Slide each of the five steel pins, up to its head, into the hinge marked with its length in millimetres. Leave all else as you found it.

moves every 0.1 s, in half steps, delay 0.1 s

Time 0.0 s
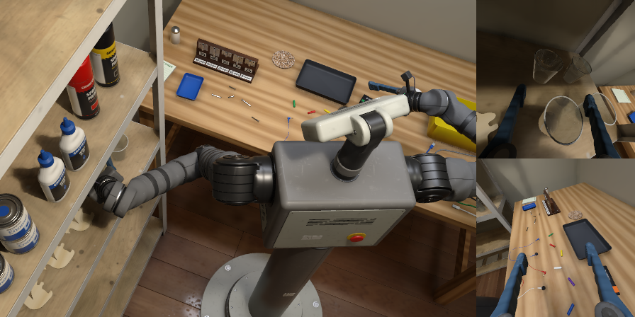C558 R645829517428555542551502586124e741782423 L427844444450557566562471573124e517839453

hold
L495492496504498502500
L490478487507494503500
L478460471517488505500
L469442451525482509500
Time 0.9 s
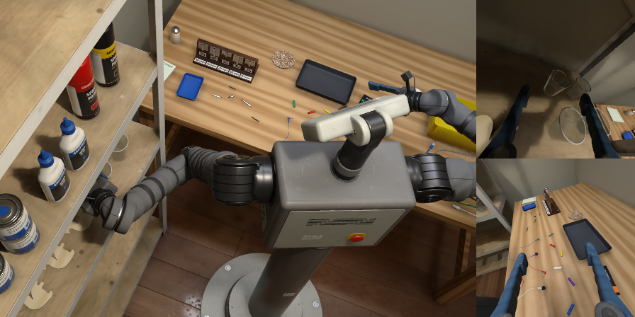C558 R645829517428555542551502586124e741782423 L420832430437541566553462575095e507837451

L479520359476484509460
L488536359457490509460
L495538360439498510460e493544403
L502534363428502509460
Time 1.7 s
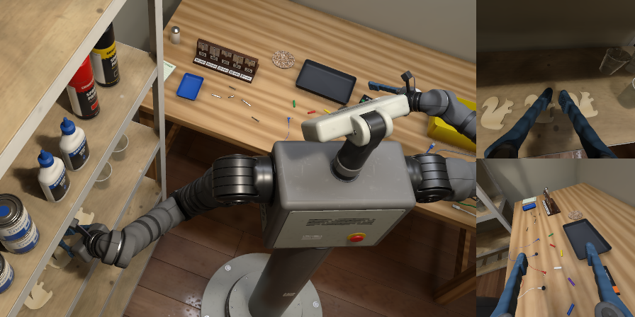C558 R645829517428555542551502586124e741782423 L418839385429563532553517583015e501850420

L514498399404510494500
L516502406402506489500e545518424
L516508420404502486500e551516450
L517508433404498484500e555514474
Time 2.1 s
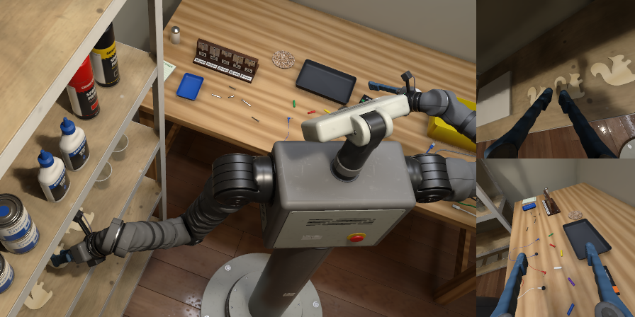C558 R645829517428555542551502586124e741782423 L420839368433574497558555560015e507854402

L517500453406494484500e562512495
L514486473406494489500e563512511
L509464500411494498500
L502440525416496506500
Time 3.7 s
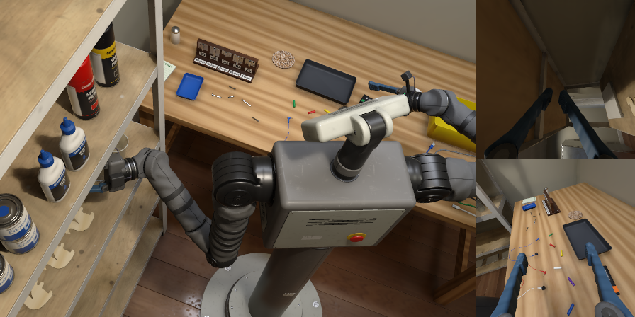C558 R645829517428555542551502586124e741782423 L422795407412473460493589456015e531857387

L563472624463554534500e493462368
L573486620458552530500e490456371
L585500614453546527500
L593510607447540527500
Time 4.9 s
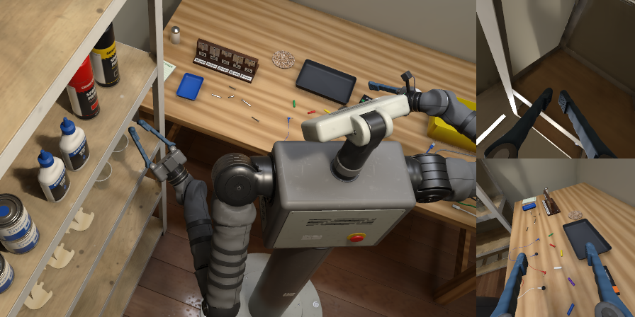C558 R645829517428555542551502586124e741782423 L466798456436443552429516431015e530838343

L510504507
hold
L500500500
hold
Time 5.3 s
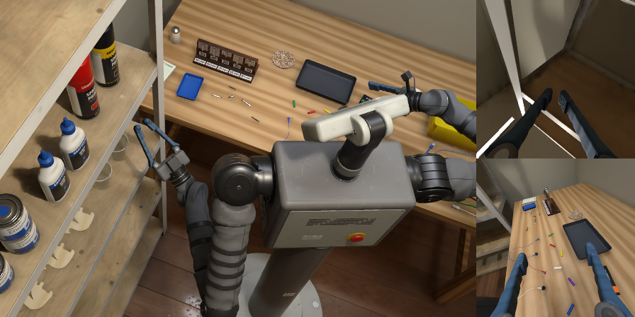C558 R645829517428555542551502586124e741782423 L468798457439443555428511432015e529837341

hold
L501502503497502501500
L518514513489504504500
L538530528476506509500
L568552548459512519500
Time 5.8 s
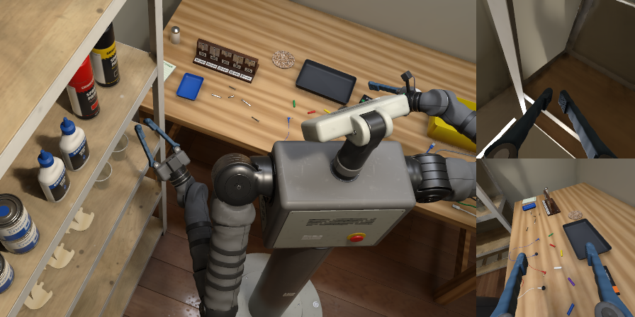C558 R645829517428555542551502586124e741782423 L469800459441444558427508432015e528836340

L592566565447518527500
L609574579441524533500
L615574591442530538500
L614570599444534543500
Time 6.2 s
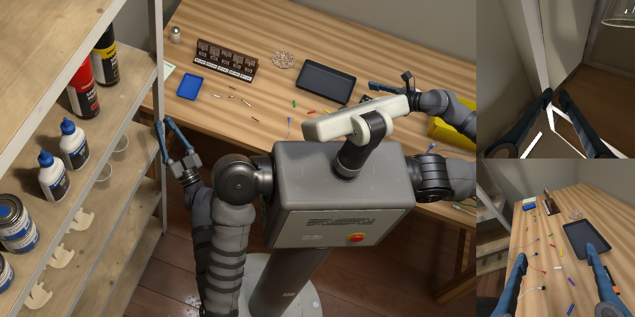C558 R645829517428555542551502586124e741782423 L484810470454456577422478441015e528834337

L610564606447538544500
L606560611450540548500
L601558613452542549500
L598560609453542551500
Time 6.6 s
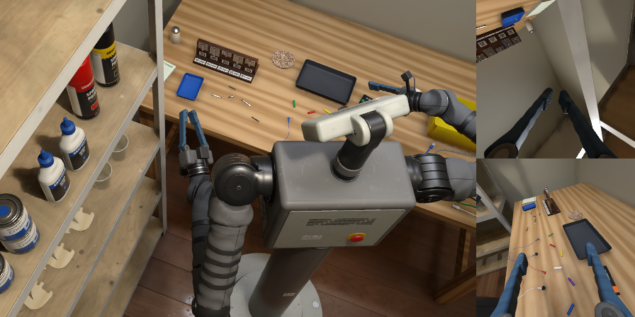C558 R645829517428555542551502586124e741782423 L502820487481473594423445469015e523837341

L597560607454542554500e461552592
L597562602453542556500e466554605
L594564599453542556500e464554620
L588566592452540553500
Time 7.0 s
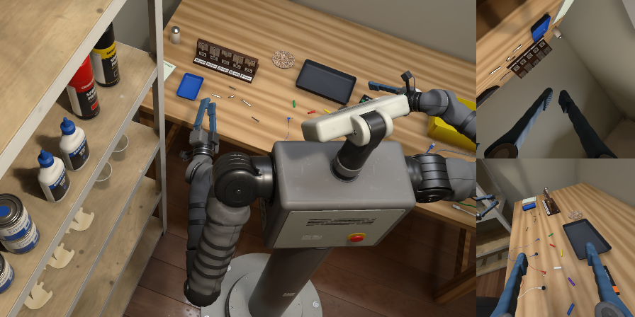C558 R645829517428555542551502586124e741782423 L518831505508497600440420502015e517845355

L584566588449538550500
L578566581447538546500
L571564576444536543500
L565562566442536542500e430498692
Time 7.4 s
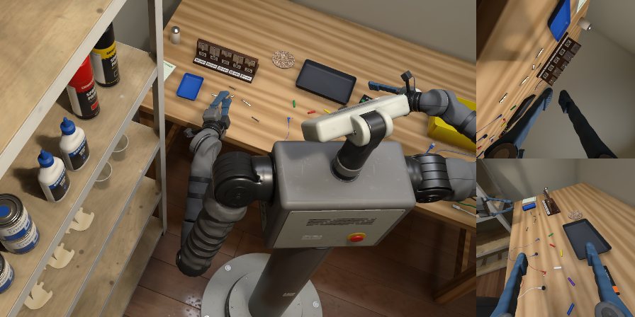C558 R645829517428555542551502586124e741782423 L533842519526529592468412536015e511853378

L559560559439538543500e438482702
L555556549438540547500e449464707
L547552541437542548500e464448709
L541546531436544550500e481434704
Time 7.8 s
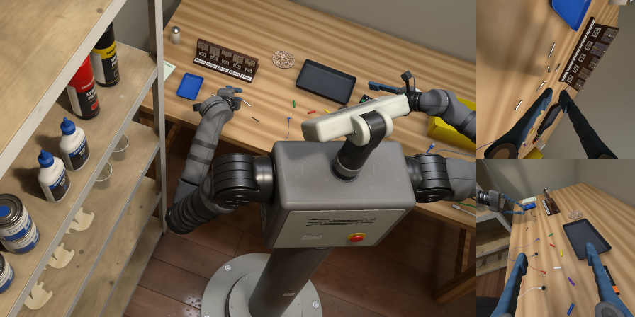C558 R645829517428555542551502586124e741782423 L543852529533564570499426567015e501851410

L532540525435544552500e500420697
L523534517436546555500e517410687
L515526511437548557500
L506518505443544554500
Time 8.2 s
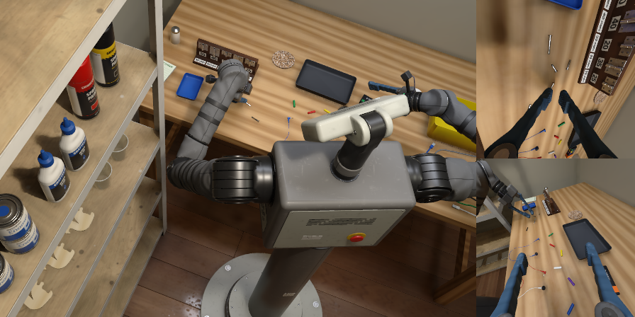C558 R645829517428555542551502586124e741782423 L549859533523591534536460584015e500840442

L501510503453538547500e528404620
L497506501464528537500e516420588
L496502500476520524500e508438561
L496502500485510513500e502462534
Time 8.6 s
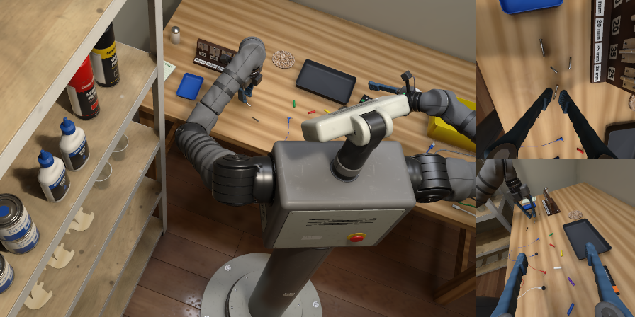C558 R645829517428555542551502586124e741782423 L550861534502600506559494580015e504825463

hold
hold
hold
hold
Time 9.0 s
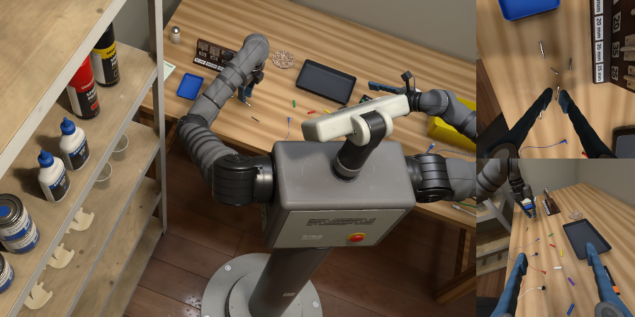C558 R645829517428555542551502586124e741782423 L549861534498600501562500578015e504820468

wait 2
L497506503
L494512508
L492520514
L490524517
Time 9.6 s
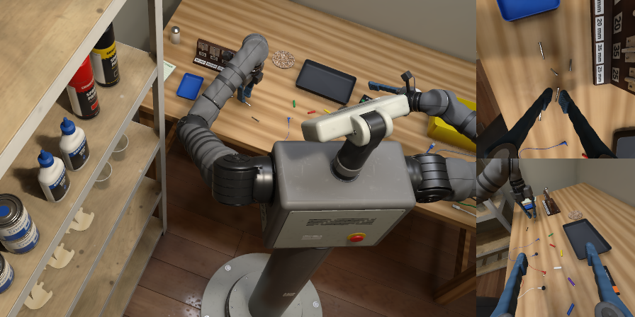C558 R645829517428555542551502586124e741782423 L549862535498600501562500578015e505820467

L490526517
L490524513
L493524510
L495522506502502501500
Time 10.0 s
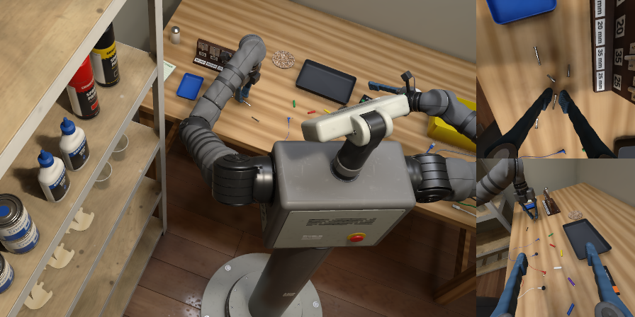C558 R645829517428555542551502586124e741782423 L547867537498600501562500579015e507822467

L498520504
L500514500
L500510500
L500508500
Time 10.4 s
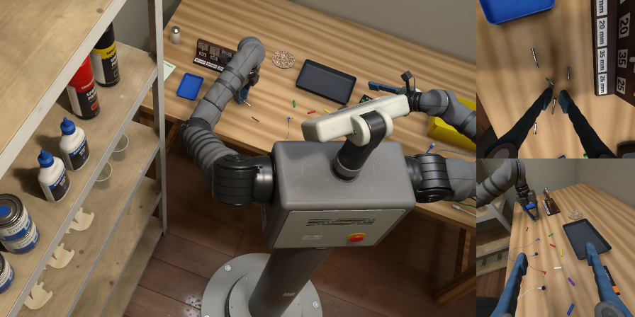C558 R645829517428555542551502586124e741782423 L547869538498600502563500578015e507823466

hold
hold
L500510500
L500512500500500500493
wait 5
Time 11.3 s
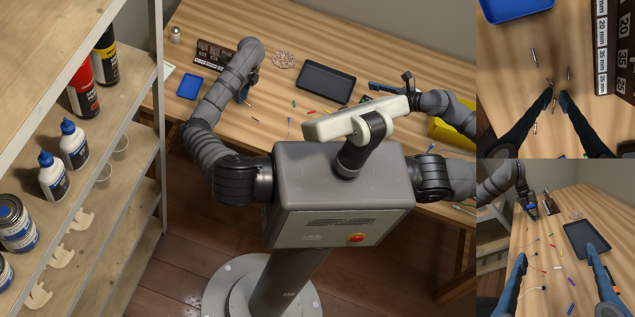C558 R645829517428555542551502586124e741782423 L547869538498600502563500578007e507823466

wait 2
L500504500
L500498500
L500492500
L500486500
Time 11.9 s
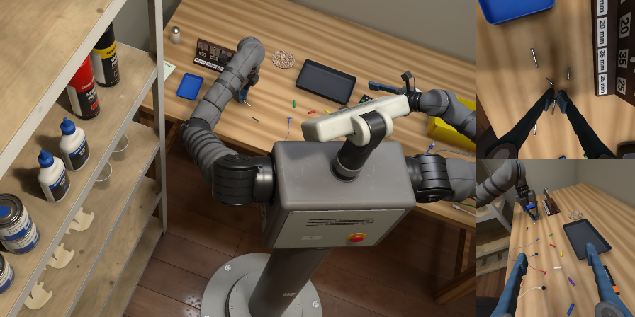C558 R645829517428555542551502586124e741782423 L547869538498600501563500578006e507823466

L500480500
L500478500e502494505
hold
hold
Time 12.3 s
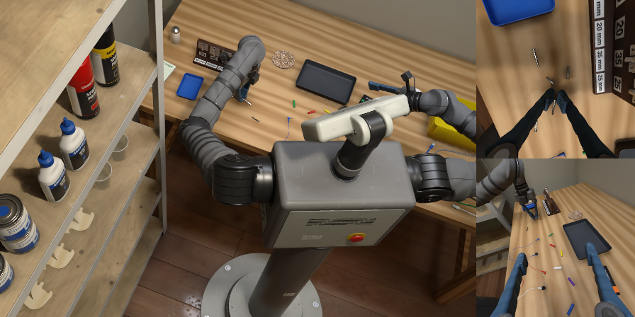C558 R645829517428555542551502586124e741782423 L547867538498600502563500578006e507822467

hold
hold
L498492504509506500500
L493484510522514501500
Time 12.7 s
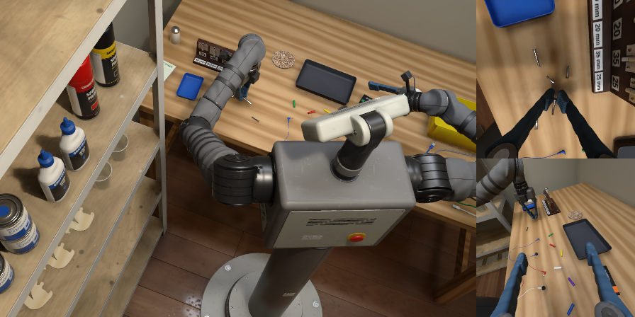C558 R645829517428555542551502586124e741782423 L547866538498600502563500578006e507822467

L481474522540524503500
L471468535557534504500
L458466545568540509500
L453466551573542513500
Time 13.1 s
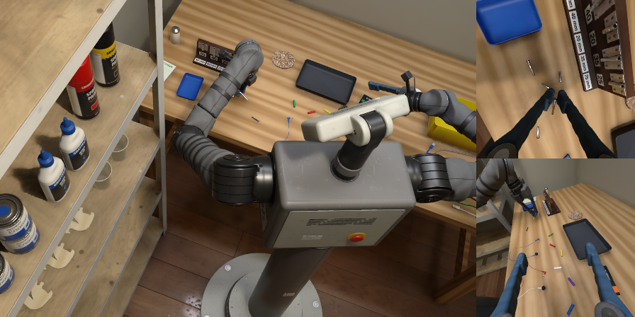C558 R645829517428555542551502586124e741782423 L544862542499597525573484566006e502826461

L451466555575540518500
L451468557573538522500
L451468557573536524500
L451470557573534528500
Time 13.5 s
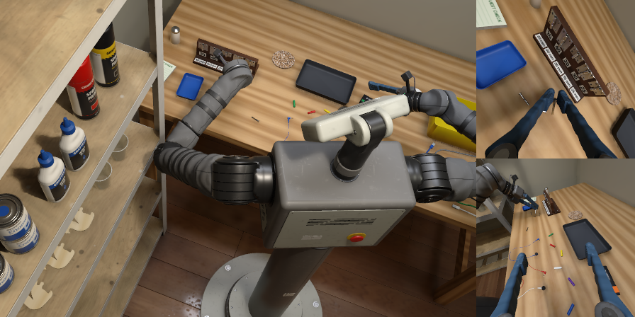C558 R645829517428555542551502586124e741782423 L535857551499578562587470538006e489830448

L451472557572530530500
L453474556571526532500
L457478553569522533500
L462480551565518531500
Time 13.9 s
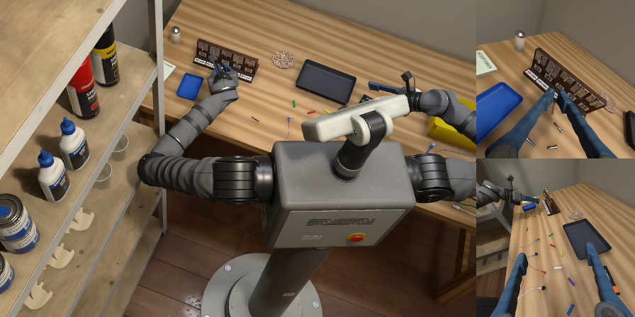C558 R645829517428555542551502586124e741782423 L527852560501548588596476512006e478829437

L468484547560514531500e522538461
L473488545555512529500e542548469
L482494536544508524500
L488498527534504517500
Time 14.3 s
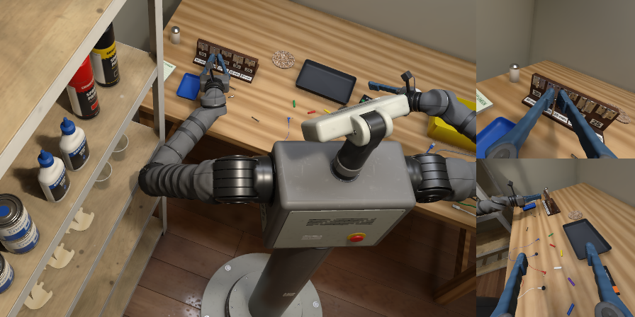C558 R645829517428555542551502586124e741782423 L522848569503517599600492499006e479834431

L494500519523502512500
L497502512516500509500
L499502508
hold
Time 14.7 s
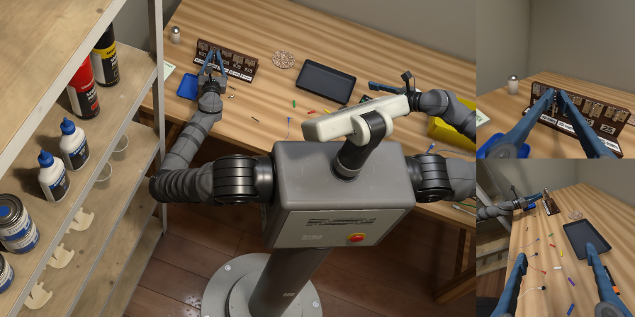C558 R645829517428555542551502586124e741782423 L521848572503504600600500497006e487840429

hold
hold
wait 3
L501498503
L499496506
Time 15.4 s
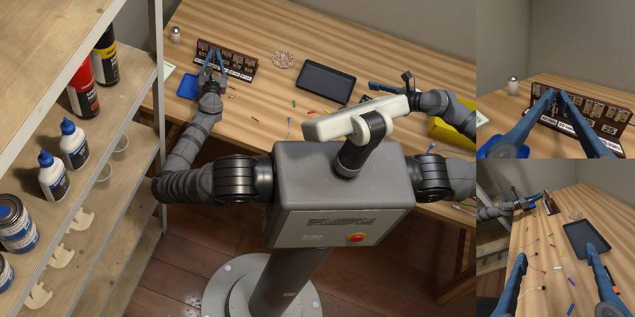C558 R645829517428555542551502586124e741782423 L521848572503503600600500497006e489841429

L501496513
L500498520
L502500521
L501500518
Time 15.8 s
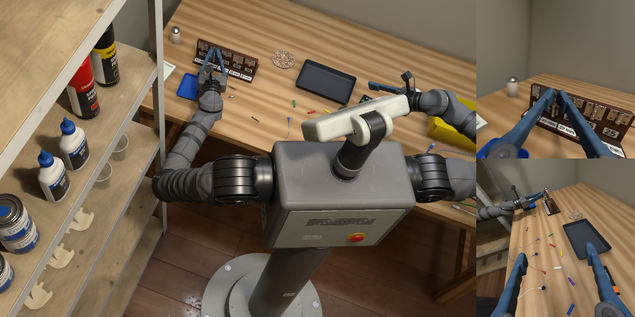C558 R645829517428555542551502586124e741782423 L521848574503503600600500497006e489840431

L501500513
L500500511
L499500508
L499500508
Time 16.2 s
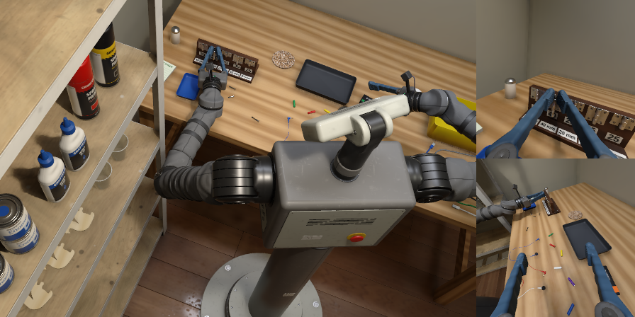C558 R645829517428555542551502586124e741782423 L521848576503503600600500497007e490840433

hold
hold
hold
hold
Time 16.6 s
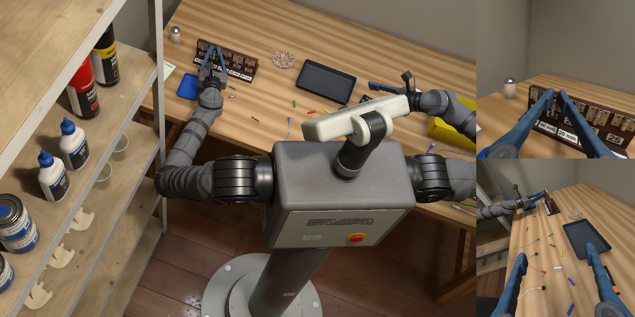C558 R645829517428555542551502586124e741782423 L521848577503503600600500497007e491840433

hold
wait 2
L500500496
L498498490
L498494486
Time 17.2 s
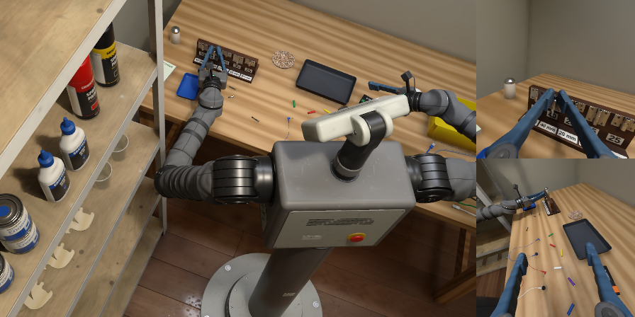C558 R645829517428555542551502586124e741782423 L521848577503503600600500497007e490840433

L496486485
L495470487
L497456492
L498446499501500498500
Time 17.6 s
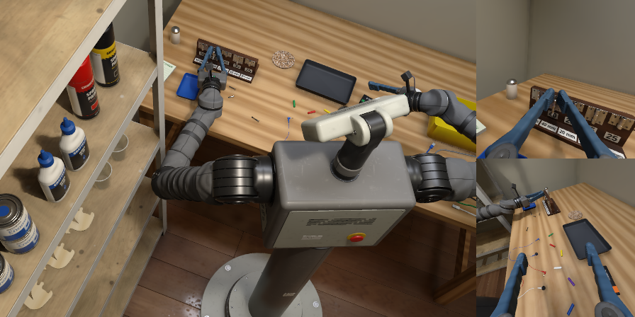C558 R645829517428555542551502586124e741782423 L520846575503503600600500497007e488839432

L499444508
L503450517
L505460522
L506478520
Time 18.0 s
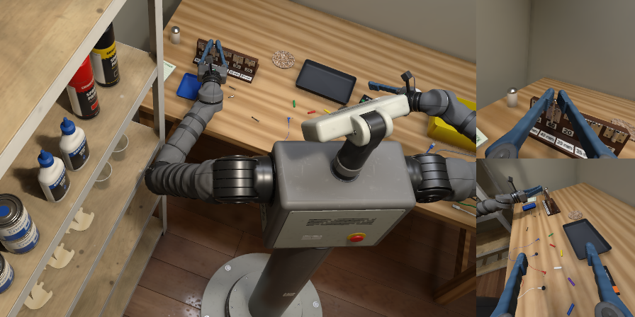C558 R645829517428555542551502586124e741782423 L520837575503502600600500497007e483835434

L503494517
L504502511
hold
hold
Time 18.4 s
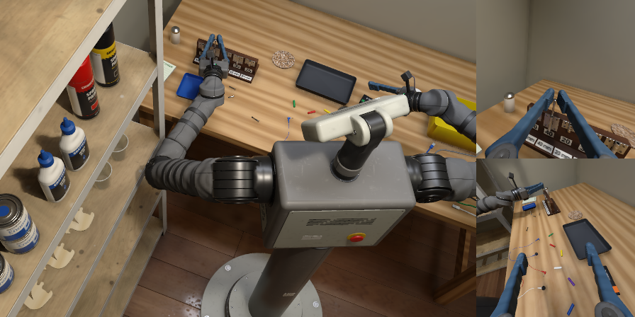C558 R645829517428555542551502586124e741782423 L521834578503502600600499497007e484834437

hold
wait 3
L499502502
L499504502
L499506502
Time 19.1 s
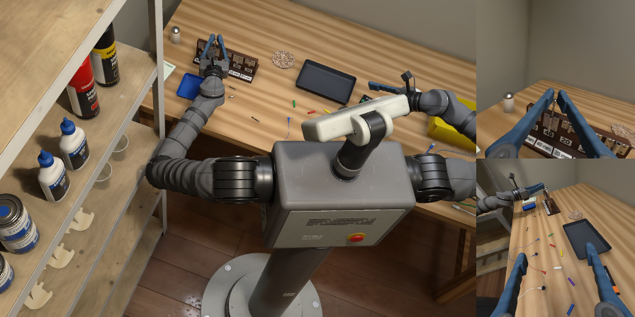C558 R645829517428555542551502586124e741782423 L521835579503503600600499497007e484834438

L499506502
L499506502
L499506502
L500506500
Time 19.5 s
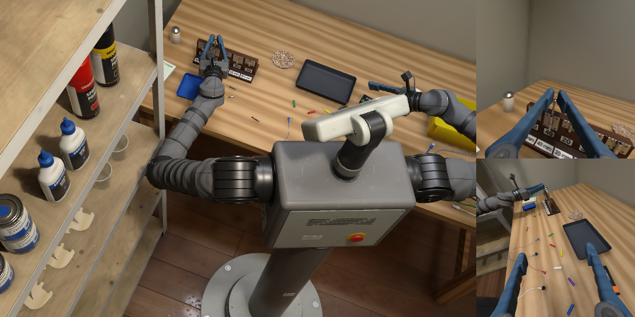C558 R645829517428555542551502586124e741782423 L521836579503502600600499497007e485834438

L500508500
L500508500
L498508499
L498506499
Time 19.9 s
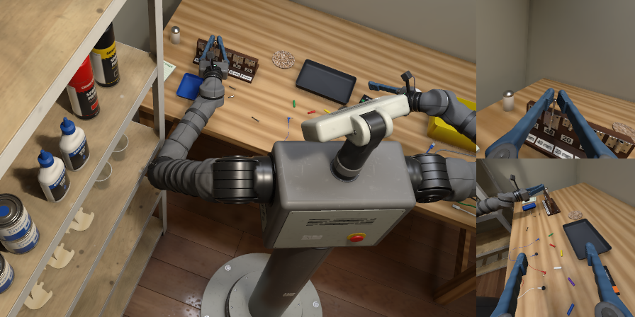C558 R645829517428555542551502586124e741782423 L521837579503503600600499497007e485835438

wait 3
L500500500
hold
hold
L500506500
L500512500
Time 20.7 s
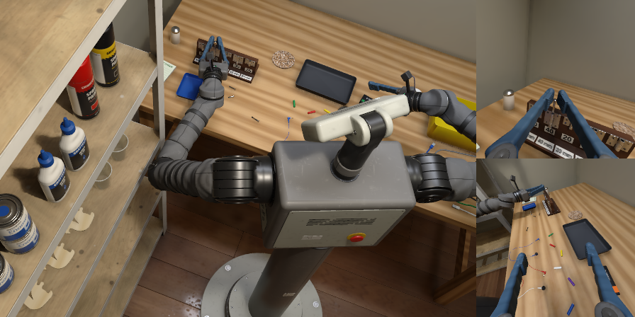C558 R645829517428555542551502586124e741782423 L521838579503502600600499497007e486835437

L500518500
L500522500
L500524500
L500524500498500499508
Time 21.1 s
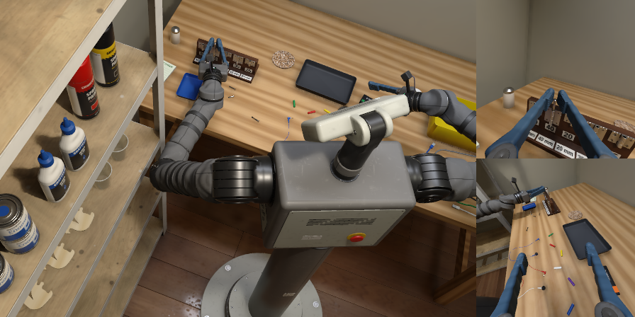C558 R645829517428555542551502586124e741782423 L521840579503502600600499497007e487836437

L500520500
L500512500500500500500
L500508500
hold
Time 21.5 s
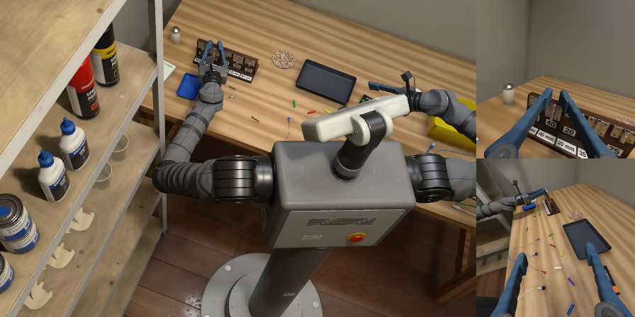C558 R645829517428555542551502586124e741782423 L521843579503503600600499497015e488838436

hold
hold
L500498496
L500496491
L499494482
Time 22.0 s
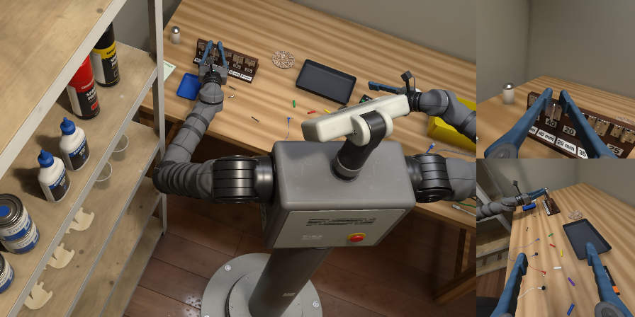C558 R645829517428555542551502586124e741782423 L521844579503503600600499497015e489838436

L499494473498500499500
L501494468491500491500
L502496466481498483500
L510500463470496474500
